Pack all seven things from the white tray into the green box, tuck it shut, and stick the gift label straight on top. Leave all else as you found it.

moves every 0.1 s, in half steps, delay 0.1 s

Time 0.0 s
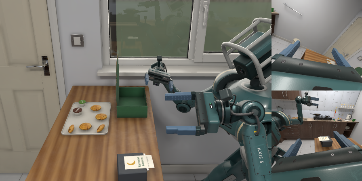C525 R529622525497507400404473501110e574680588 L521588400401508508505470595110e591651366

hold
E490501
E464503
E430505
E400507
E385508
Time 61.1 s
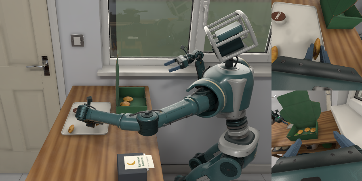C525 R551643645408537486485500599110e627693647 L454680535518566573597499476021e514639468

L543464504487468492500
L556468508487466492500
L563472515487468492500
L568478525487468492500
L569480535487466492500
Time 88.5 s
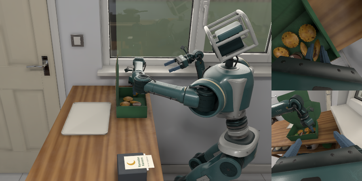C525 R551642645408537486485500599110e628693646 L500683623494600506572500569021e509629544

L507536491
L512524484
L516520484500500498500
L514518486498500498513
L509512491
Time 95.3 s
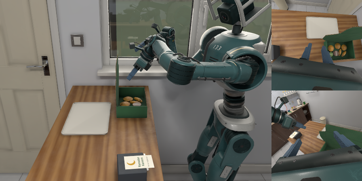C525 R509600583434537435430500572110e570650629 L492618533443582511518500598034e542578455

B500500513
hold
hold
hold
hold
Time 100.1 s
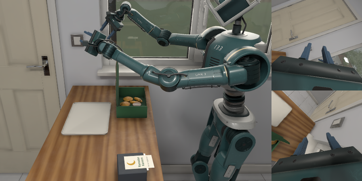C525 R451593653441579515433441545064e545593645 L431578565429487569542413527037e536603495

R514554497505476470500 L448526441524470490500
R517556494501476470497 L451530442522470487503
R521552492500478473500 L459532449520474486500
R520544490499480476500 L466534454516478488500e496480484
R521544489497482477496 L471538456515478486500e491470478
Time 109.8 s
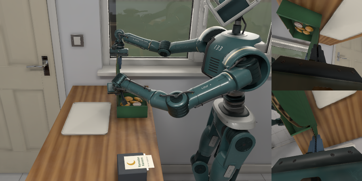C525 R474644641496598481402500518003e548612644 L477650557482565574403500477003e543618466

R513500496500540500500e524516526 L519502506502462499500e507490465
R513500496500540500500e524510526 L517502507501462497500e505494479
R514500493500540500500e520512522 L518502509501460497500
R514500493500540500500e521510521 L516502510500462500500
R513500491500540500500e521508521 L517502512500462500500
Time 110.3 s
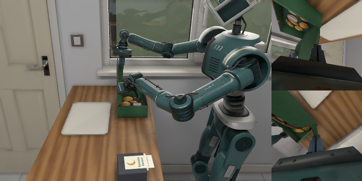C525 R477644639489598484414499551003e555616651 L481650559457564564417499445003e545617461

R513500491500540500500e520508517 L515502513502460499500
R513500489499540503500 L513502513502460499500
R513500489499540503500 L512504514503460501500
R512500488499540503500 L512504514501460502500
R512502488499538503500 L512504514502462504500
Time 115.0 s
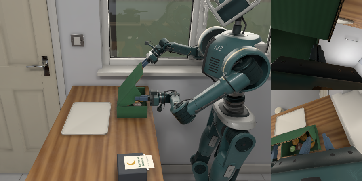C525 R505640640430571496501507600040e608624673 L499662569400503501499497400002e555642496

R468434570477518480504
R473444554475518481500
R477452534476520483503
R481466507476522483500
R486478485474522484503
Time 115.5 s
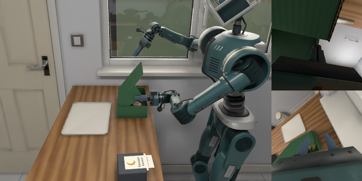C525 R498624655443581490520526594052e596611677 L499662569400503501499497400002e555642496

R490490462473520487500
R494496452473520487500
R497500444473522487500
R497502439473522487504
R497502436473522487500
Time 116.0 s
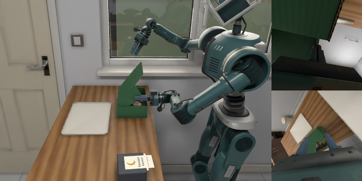C525 R496621646451585480541543580055e585614673 L499662569400503501499497400002e555642496

R497502435471522487500
R497502436471522487500
R496504437473522487504e471526474
R496502437473522487500
R496502437473522487500
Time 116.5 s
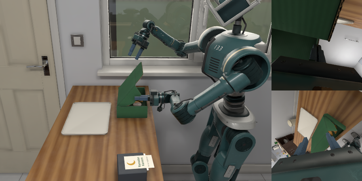C525 R495621629456584468561554557063e577619667 L499662569400503501499497400002e555642496

R497502436471522487500
R496502437472522489504
R496502437473522487500
R496500437473520487500
R495500436471520487500
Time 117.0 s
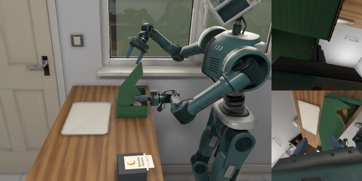C525 R494621613458580457577557530067e571625661 L499662569400503501499497400002e555642496

R496500437471522487503
R496502446477518489500
R496500460482514491500
R498500479
hold
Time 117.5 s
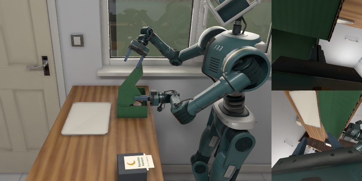C525 R493621598458573447585552504070e568630654 L499662569400503501499497400002e555642496

R500500500
hold
R500502500
R510510502e511512499
R521520503
R530530503498500496500
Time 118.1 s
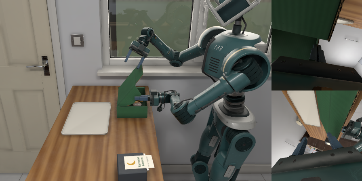C525 R495622597458573446586552503070e568631654 L499662569400503501499497400002e555642496

R530538503499500494500
R523544502500500487500
R512550501502500477500
R505554502503500470500 L496500500
R501554502503500470500
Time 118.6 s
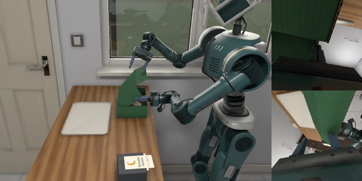C525 R501633598469578445592538502069e573634655 L499663569400503502498496400002e555642496

R501552502504500471500
R501546502503500474497
R498540501504500471500
R496536500503500470493
R494530501502500477500e478490491
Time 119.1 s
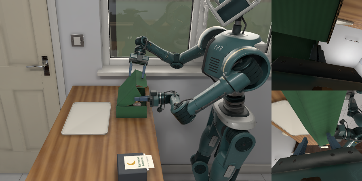C525 R501642598490584446599513502061e567633651 L499663569400504502498496400002e555642496

R492526502503500487492
R494522501502500499500
R491516500501500511492
R489516501502500521500
R487512500500500531489
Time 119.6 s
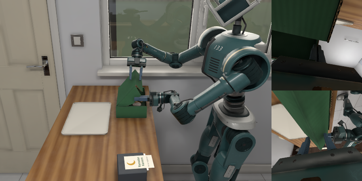C525 R499645598492584446599511502047e567633651 L499663569400504501498496400002e555642496

R487510502501500533500
R489508501501500529500
R491506500500500518500
hold
R494502501
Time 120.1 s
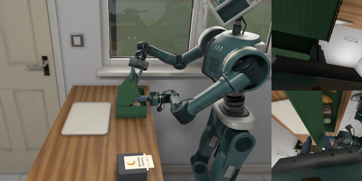C525 R498647597475580446595531503037e574636654 L498663569400505501499496400002e555642496

R496502500501502502491
hold
hold
R498502501
hold
R498502501500500500497
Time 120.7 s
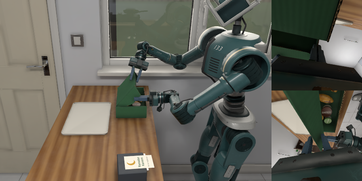C525 R497647597474580446595532502030e574636654 L498663569400505501499496400002e555642496

R498502501500500500497
hold
hold
L503500501501502502522
hold
hold
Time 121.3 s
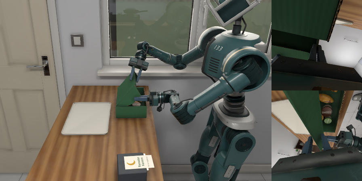C525 R497647597474580446595532502030e574636654 L499663569400504501499496400009e555642496

hold
hold
hold
L507502501
L522500500
L543498497
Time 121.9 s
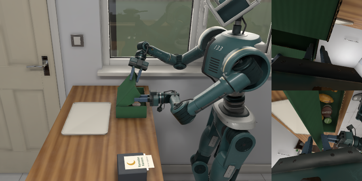C525 R497647597474580446595532502030e574636654 L500663569400504502498497400024e555642495

L563498491e511510490
R503506501502500504500 L565490470e505508470
R510514502502500513500 L549480438e498500438
R519524502500500522500 L534474412e507504411
R523532502499500530500 L527468402e521508398
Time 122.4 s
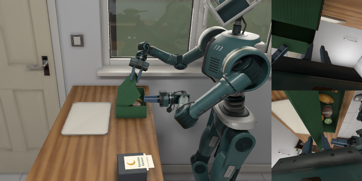C525 R499648598469578446592538502029e580638656 L514660560400504502498497400024e557644484

R525536501500500531500 L523474411496502500500e533512401
R525538501501500533500 L516482425488504499500e526500413
R522536500500500531500 L513492431480508496500
R518532500500500527500 L509500428472510494500
R513528500500500522500 L508508418467512492500
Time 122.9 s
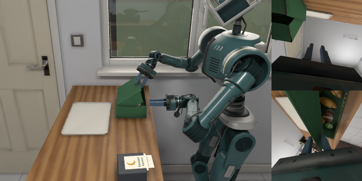C525 R505657598448566446578563502029e600643659 L519655539400507506493487401024e562642460

R511526499499500521500 L509512411467512492500e516442398
R509526500499500521500 L511514405467512492503e523432397
R509526500499500521500 L511514401467512492500
R508524498500500518500 L512514398466514490500
R506522499499500516500 L513512395464514491500
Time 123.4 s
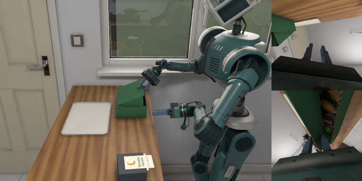C525 R507662598437556446566575501029e610645657 L522658518402517513481462410027e568629438

R506516499499498507503 L515510394467512492500e575412413
R504510500501500493500 L515510394467512492500e586412426
R504504500501500479504 L514508397467514492503e597412439
R504502500500500469500 L516508398467514492500
R504500500500500464505 L517506400467512492503
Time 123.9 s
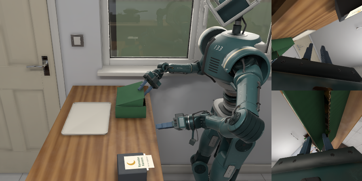C525 R509666598437555446565576501038e612646657 L526661490406530518467438429029e589606417

R507500501502500463500 L516506403466512490500
R507500501502500463507 L514504406464514491500
R510502502502500463500 L515504412467514492500
R513504500501500466514 L513504418467514492500
R518510500502500468500 L512504425467514492500
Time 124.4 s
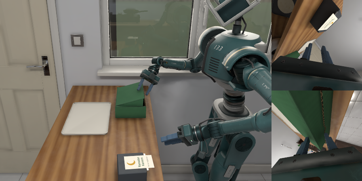C525 R510666598458573446586551502052e600643659 L531662465411543518454424455032e617590412

R516516501501500475500 L506504435467514492503
R512526501 L500506446466512490500
R509530500 L496510460469512491500
R506530499 L493512477474510493500
R504528500 L492510488482506495500
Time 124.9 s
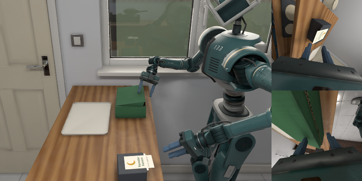C525 R514671598471579446593536502065e597643658 L532663448418556513443419487035e625583413

R502524499 L494506496490502498500
R500520500
R500516500
R500512500
L501500502
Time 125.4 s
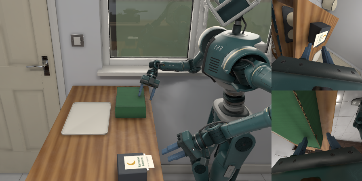C525 R514676598471579446593536502065e599644658 L531665447419557511442419493035e623583413

hold
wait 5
L497498499
hold
L498500501
hold
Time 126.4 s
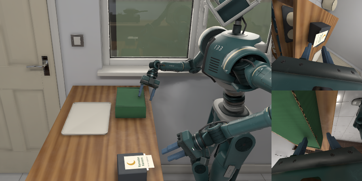C525 R514676598470579446593536502065e599644658 L531664447419557511442419493035e623583413

R500502500 L498502501
R500490500 L488508504
R499472503 L475516508
R497450517 L463524512500502500500
R497440539 L458530514
R497444566 L458530514
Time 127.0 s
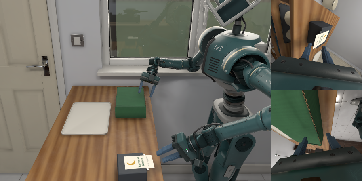C525 R514667602471579447593536502065e598640661 L524669450419557512442419493035e616589412

R498452586e514464533 L461526511
R499462592 L470522506
R498466586 L477516503500500500495
R498474563 L487510502
R499482543
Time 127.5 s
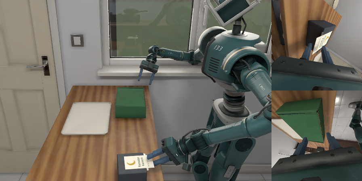C525 R514657623471579446593536502065e601631668 L516674451419557512442419493030e608594412

R499492521 L500500500500500500495
L500500500
L500500500500500500495
hold
L500500500500500500495
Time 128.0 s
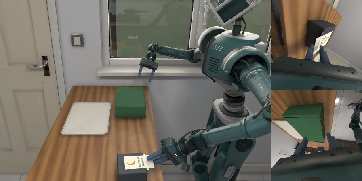C525 R514656625471579446593536502065e602630669 L516674451419557512442419493020e608594412

hold
L498500501500500500495
L500500500
L500500500500500500497
hold
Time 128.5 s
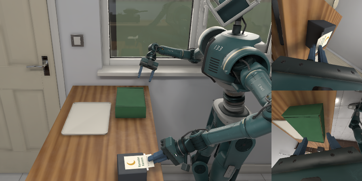C525 R514656625471579446593536502065e601630669 L516674451419557512442419494008e608594412

L500502500
L496490500
L490476498501500497497
L485460496
L485454496
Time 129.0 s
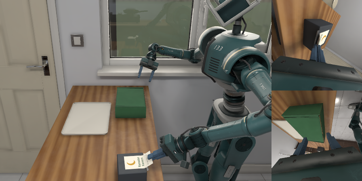C525 R514656625471579446593536502065e601630669 L515669451420558512441420494001e609593412

L479440497
L479444499
L479442504
L481444512499500503500
L485456541499502503500
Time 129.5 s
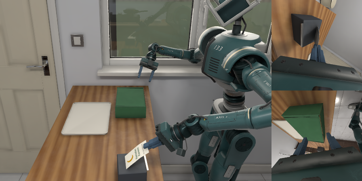C525 R514656625471579446593536502065e601630669 L510656451419558512441419493000e612590411

L488474571499502503500
L492488591500502504500
L493496597
L495498598500500504500
L496500600500502504500e420540519
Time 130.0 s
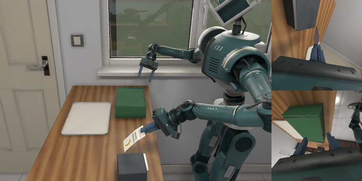C525 R514656625471579446593536502065e601630669 L507651474417555513444417495000e599598413

L495500598
L493498599500502504500
L495500598
L496502600499502503500
L496500600500502504500
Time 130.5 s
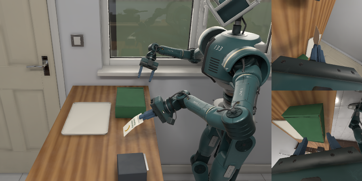C525 R514656625471579447593536502065e601630669 L505651500416552514446416495000e577610423

L496500600500502504500e418544570
L495500598e422538577
L493500599499502503500e427536583
L494500601500502504500e436536587
L496500600500502504500
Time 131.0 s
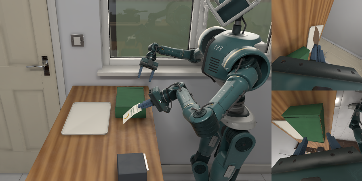C525 R514656625471579447593536502065e601630669 L504651524415550515449414496000e560619439

L496500600500502504500
L495500598
L495500598500502504500
L496500600e468512598
L496500600499502503500
